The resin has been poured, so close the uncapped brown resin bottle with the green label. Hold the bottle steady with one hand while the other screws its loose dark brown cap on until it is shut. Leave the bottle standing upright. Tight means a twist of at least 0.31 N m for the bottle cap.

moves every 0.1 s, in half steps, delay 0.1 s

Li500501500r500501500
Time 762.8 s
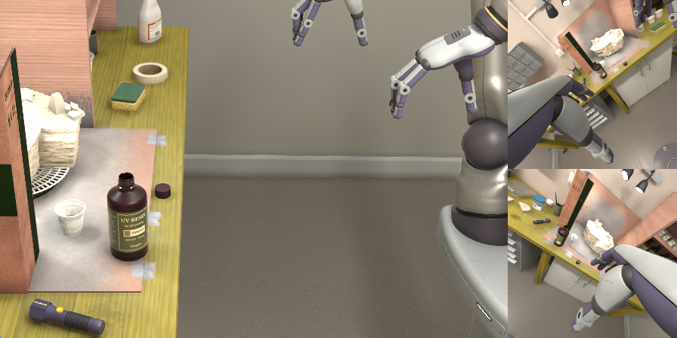C532 R543659632500600500400500501106t516488636i528615637m505616638r482616634 L580657563500600500600500498105t517512636i528385637m506384638r482384634

R492506500t500506501i499494501m500494500r501494500 L486506499500496500500t500497501i500502501m500501500
R480516501t500511501i499489501m500488500r501488500 L462518496502490498500t500493502i500504501m500503500r500501500
R470524499t500512501i499488500m500488500r501488500 L440530494504486498500t500499500i500501500m500501500
R464528499t500512500i499490500m500488500r501489500 L428536493504484498500i500499500
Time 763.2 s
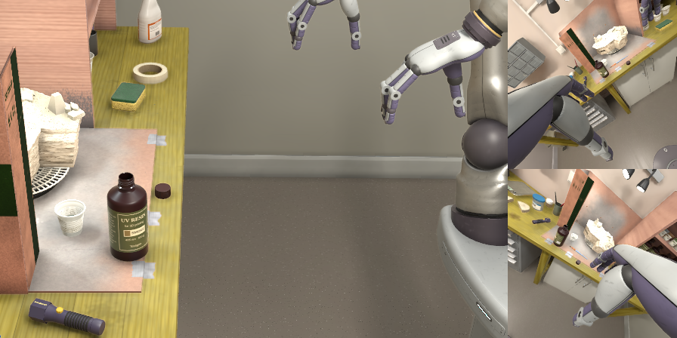C532 R540661632500600500400500500094t517496637i528606639m505607638r483607634 L574660562501600501600499503104t517508637i528388638m506386638r482385634

R454536500t500511500i499490500m500488500r501489500 L418540491506480500500
R444544500500498500500t500511500i499489500m500488500r501489500 L408546492508478502500
R440548500500496500500t500510500i499490500m500490500r501490500 L406548490508480502500t500501500
R438550501t500503500i500497500m500495500r500495500 L404548490508482504500
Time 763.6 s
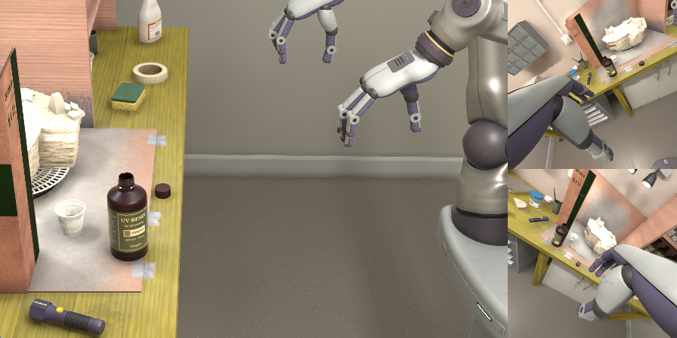C532 R529670632500600500400500499066t517510637i526593638m505592638r484593634 L556669560501600506598498517105t517511636i528386638m506386638r482385634

R438552499500496502500t500502500i500496500m500497500r500496500 L404548490510482506500
R436552501500496502500t500501500i500498500r500498500 L402550492510484506500
R438552501500494502500t500512499i499492499m500496499 L404550492512484508500
R438552501500494500500t500501500i500499500m500499500 L404550492514486509500
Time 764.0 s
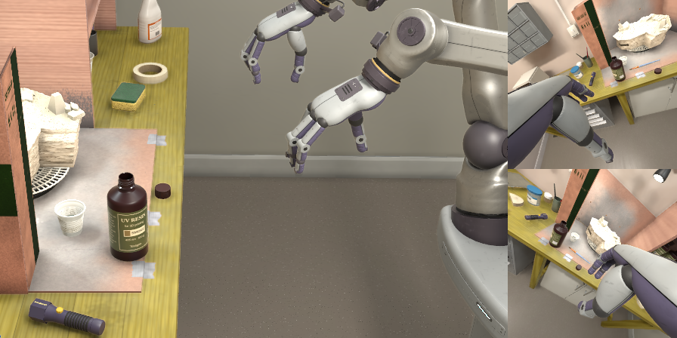C532 R516681632500600500400500497058t517514637i526588638m506588638r485588634 L535680558498599513596498529105t516511636i528386638m505386638r482385634

R438552501500494500500t500499500i500501500 L406548494514486511500
R436554501500494502500 L402550494514486511500
R440552500500492502500m500501500 L406548494517488513500
R438552501500492500500 L406550494519490513500
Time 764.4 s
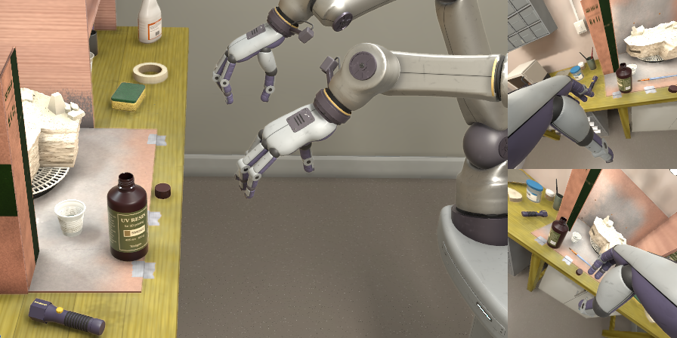C532 R500694632500600500400500490055t516516637i526587638m506587638r485588634 L511692557488596525592501540105t516511636i528386638m505386638r482385634

R438552501500490500500 L406550496521490515500
R438554501500490502500 L404552498523492515500
R440554498500490502500 L406550500525492517500
R440556498500488500500 L404552500527492519500
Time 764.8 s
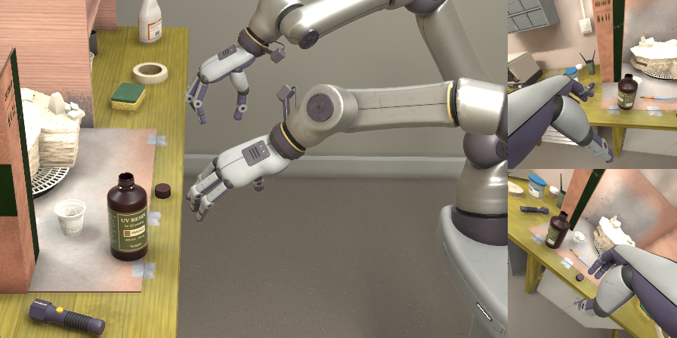C532 R489705632500600500401500484056t516515637i526587638m506588638r485588634 L493702556478590537589503545105t516511636i528386638m506386638r482385634

R442556500500488500500 L408552502531494521500
R442556500500488502500 L412550504533496521500
R446554500500490502500 L422542503531498519500
R456544500500492500500 L438532507527500515500
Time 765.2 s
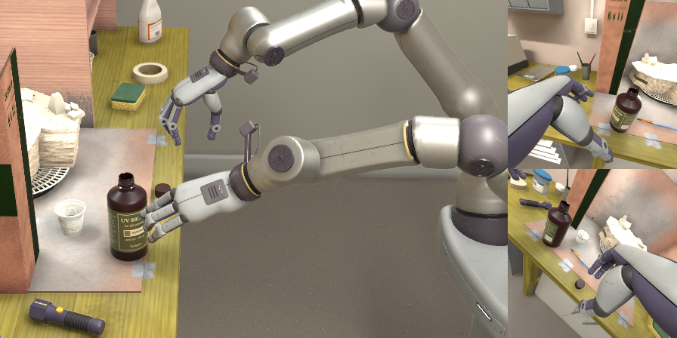C532 R476717632500600500403500475056t516515637i526587638m505588638r485588634 L473714557465576555587504549105t517511636i528386638m505386638r482385634

R462540500500492500500 L448528508527502513500
R464542499500492500500 L450528510529502515500
R464544501500492500500 L452530510531504515500
R466544501 L461528514531506515500
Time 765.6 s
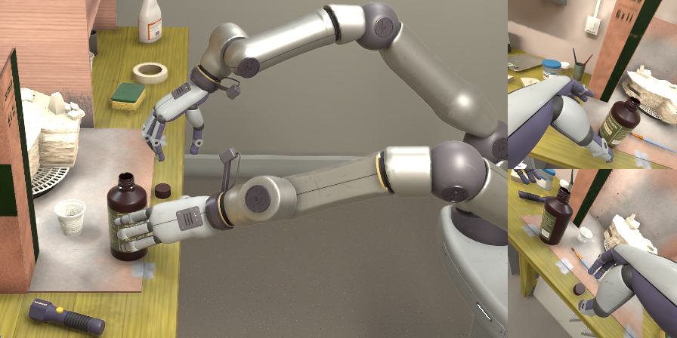C532 R467726632500600500405500469056t516515637i526587638m505588638r485588634 L462719560459559569587503549105t517511636i528386638m505386638r482385634

R472540499500498502500 L471524513528506511500
R480534501 L481516513522506509500
R484530501 L486516511520506507500
R490522500 L490510510516506505500
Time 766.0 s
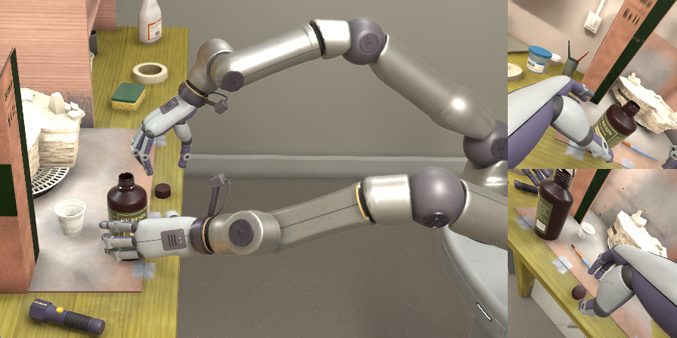C532 R462735632500600500405500468056t516515637i526587638m505588638r485588634 L457724563459540582590501544105t517511636i528386638m505386638r482385634

R496518498 L494508508512504504500
L498504504508502502500
R500504500
hold
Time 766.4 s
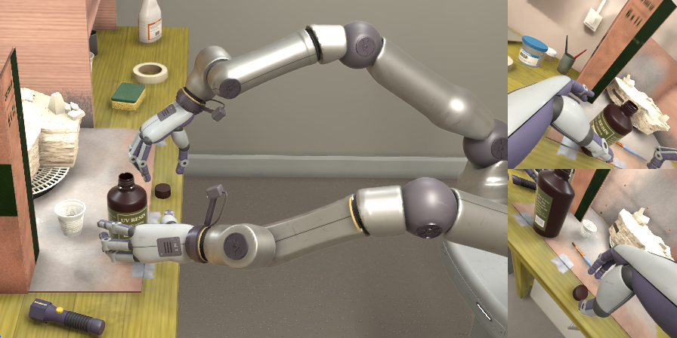C532 R461738632500600500405500468056t516515637i526587638m505588638r485588634 L456725565460534585591499542105t516511636i528386638m505386638r482385634

hold
R500508500t500502500i500498500m500498500r500498500 L497506514t500499500i500501500m500502500r500502500
R502518500t500505500i500495500m500495500r500495500 L493512528t500495501i500504500m500505500r500505500
R502528500t500505500m500495500r500495500 L490514542t500494501i499505500
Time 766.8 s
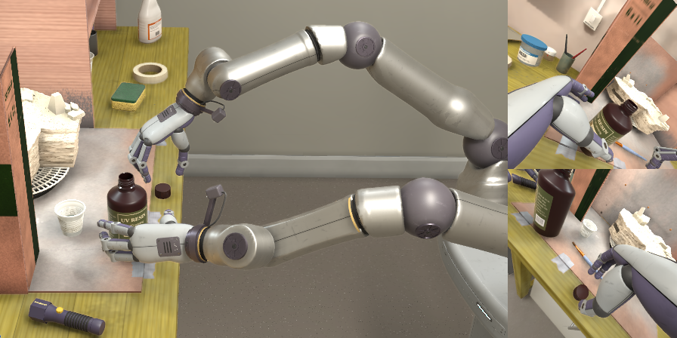C532 R461740632500600500405500468052t517517637i526585638m506586638r485586634 L455726568460534585591499542104t517509636i528388638m505388638r483387634

R502532500t500505500i499494500m500495500r500495500 L486510545t500494500i499505500m500505500r500505500
R500534500t500504500i499494500m500495500r500494500 L482508547t500495500i499506500m500505500r500505500
R500528500t500504500i499494500m500495500r501494500 L484504541t500496500i499506500m500505500r500505500
R500520498500498500500t500504500i499494500m500495500r501494500 L485500533t500495500i500505500m500505500r500505500
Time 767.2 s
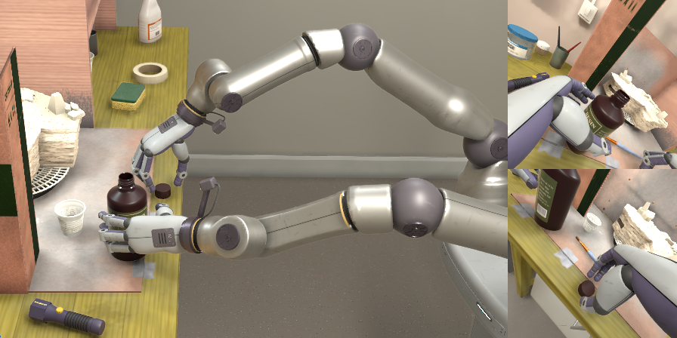C532 R461746632500600500405500468041t517522637i525579638m506580638r486580634 L452728576460534585591499542091t517502637i527395638m506393638r483393634

R500514500t500505500i499494500m500495500r501494500 L489500524i500505500m500505500r500505500
R500510500t500505500i499494500m500495500r501494500 L493500514t500496500i499505500m500505500r500505500
Rt500505500i499494500m500495500r501494500 L494500510500500502500t500496500i499505500m500505500r500505500
Rt500502500i499494500m500495500r501494500 Lt500496500i500505500m500505500r500505500
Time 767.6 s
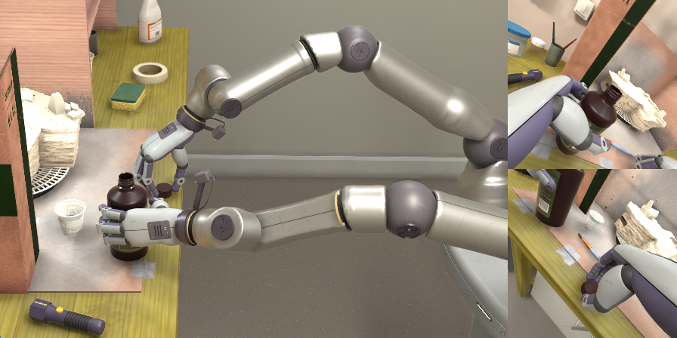C532 R461749632500600500406500467029t517527637i524571638m505573638r486571634 L450728581460534585591500542079t517497637i527402638m505400638r484400634

Rt500505499i500497499m500499500 Lt500496500i499505500m500505500r500505500
Rt501514497i500494498m500498499 Lt500496500i500500501m500505500r500505500
Rt502522494i499490496m500496498 Lt500496500i500498500m500505500r500505500
Rt502522493i499488496m500494497 Lt500496500i500498500m500505500r500501500
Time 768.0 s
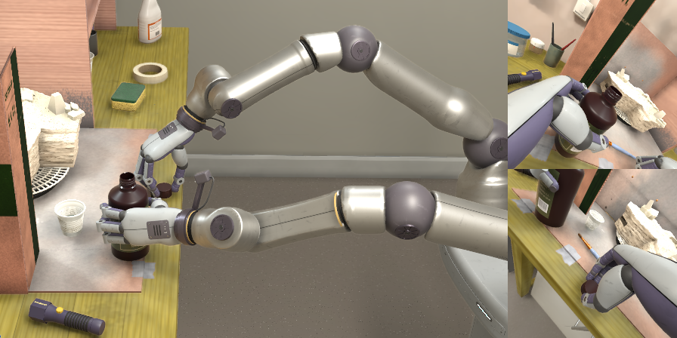C532 R461749632500600500406500467026t517529637i524570638m505573638r487567634 L450728581460534585591500542070t517492637i527404638m506406638r484406634

Rt502522494i499486496m500492497r500498500 Lt500493500i500498500m500508500r500499500
Rm500491497 Lt500496500i500502500m500501500r500501500
Rt501520494i499485495 Lt500488499i500507500m500503499
Lt501480498i499511499m500505498r500503500
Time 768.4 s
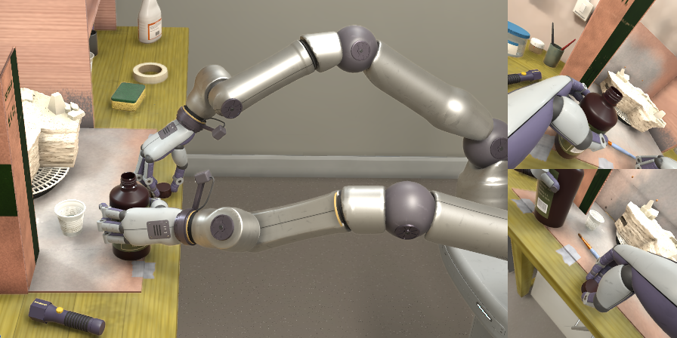C532 R461749632500600500406500467025t517530637i524570638m505573638r487565634 L450728581460534585591500542067t517490637i526405638m505407638r484406634

R500498500 L500498500t501480498i499510499m500507498r500503500
R504484500 L502496500t501478497i499510499m500512498r500504500
R508466500 L504492500i499510500
R514450499 L506488500
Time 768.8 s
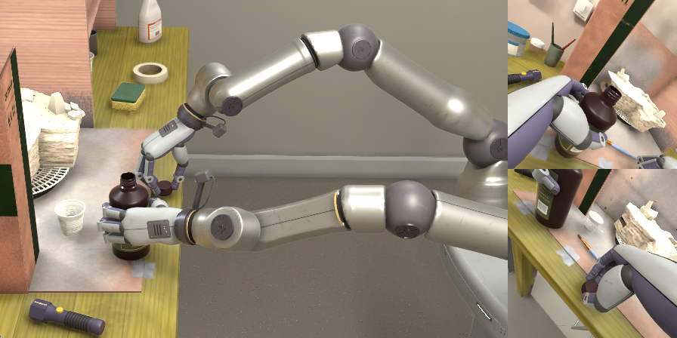C532 R462746632500600500406500467025t516530637i524570638m506573638r487565634 L450728581460534585591500542063t517488637i526409638m506408638r484406634

R520438497500498500500 L508482502r500504500
R528420493500492500500 L514478503
R536412489500484498500 L520480503
R541410482500474498500 L528480503
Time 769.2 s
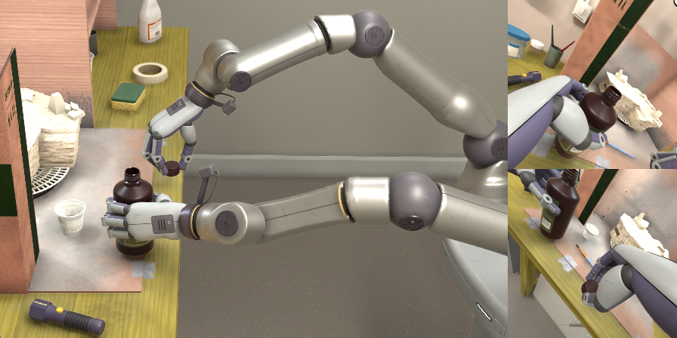C532 R468729630500600500408500461025t516530637i524570638m506573638r487565634 L453724581460534585591500542063t517488636i526409638m506408638r484406634

R543416476500468500500 L532484505
R541426472498464500500 L534486507
R539438472498462498500 L536490507500502498500
R537448470500462498500 L536492507
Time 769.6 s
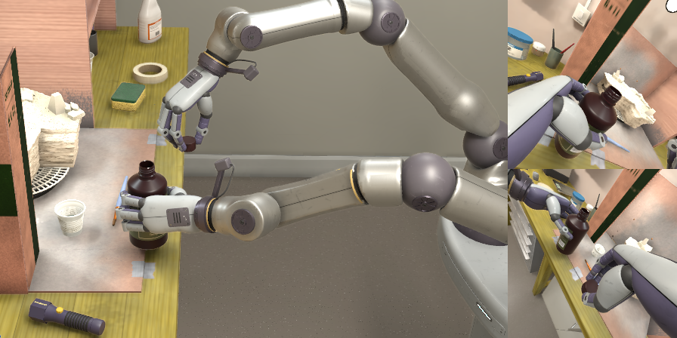C532 R477713625500600500421499439025t516530637i524570638m506573638r487565634 L460721583460534585591500543063t517488636i526409638m505408638r484406634

R537454468500464498500 L538492506
R535462471500464498500 L538494506
R535464469500462500500 L540496506
R535468467500464500500 L540496506
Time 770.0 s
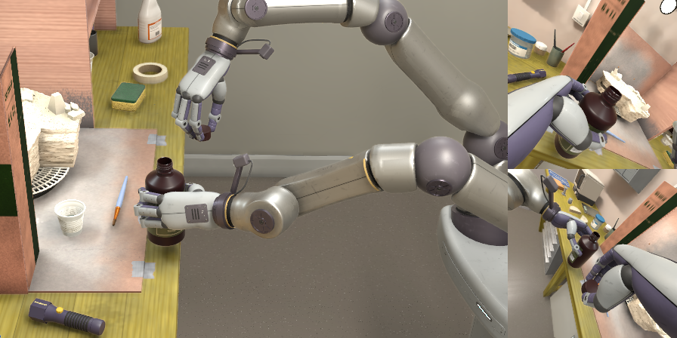C532 R485703618499600500441500419025t516530637i524570638m505573638r487565634 L468720584460534585590500543063t516488636i526409638m506408638r484406634

R535472467500464498500 L542496508
R535474463500464498500 L546498508
R534476461498464498500 L548498508
R536478460498464498500 L552498508
